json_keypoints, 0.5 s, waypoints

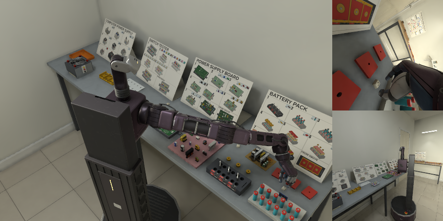R 158 -756 40, -37 13 -92, -36 -93 2, 15, tips 12 20 105, 12 59 106, 6 37 62, -8 34 55, -18 33 50. Base. Camera -820 -716 1210, 67 38 -64, 45 -89 -6
{"arm": {"points": [201.8, -771.4, 150.3, 163.9, -739.9, 39.4, 151.3, -772.5, 40.0], "thumb": [12.2, 20.3, 104.6], "index": [12.2, 59.0, 105.9], "middle": [5.7, 36.7, 62.4], "ring": [-8.4, 34.1, 55.2], "little": [-18.1, 33.0, 49.7]}, "base": [0.0, 0.0, 0.000]}

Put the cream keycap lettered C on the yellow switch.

{"arm": {"points": [199.9, -777.7, 125.6, 162.9, -744.9, 14.8, 149.3, -777.5, 15.3], "thumb": [12.3, 20.1, 104.6], "index": [12.1, 58.7, 105.8], "middle": [5.7, 36.7, 62.5], "ring": [-8.4, 34.1, 55.4], "little": [-17.7, 32.8, 48.9]}, "base": [0.0, -0.2, 0.000]}
